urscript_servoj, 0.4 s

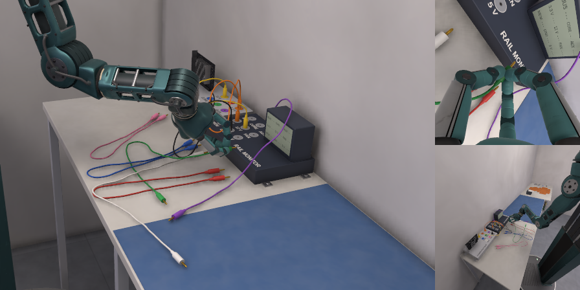R joints 68 13 83 40 -102 10, 377 -350 71, 65 -30 -69, -5 -93 36, 3, tips 0 -12 152, 4 2 149, -11 7 152. Torso joints 779. Base. Camera -589 -1072 677, 71 54 -45, 63 -77 6
servoj([1.1799, 0.2234, 1.4436, 0.7034, -1.7794, 0.1694])
rq_move(249)
set_thumb([0.000, -0.012, 0.152])
set_index([0.004, 0.002, 0.149])
set_middle([-0.011, 0.007, 0.152])
set_torso([0.779])
set_base([0.000, 0.000, 0.0000])

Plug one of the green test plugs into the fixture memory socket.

servoj([1.1224, 0.3053, 1.2917, 0.6958, -1.6967, 0.1617])
rq_move(255)
set_thumb([0.000, -0.010, 0.150])
set_index([0.005, 0.003, 0.150])
set_middle([-0.008, 0.004, 0.151])
set_base([0.000, 0.000, -0.0001])
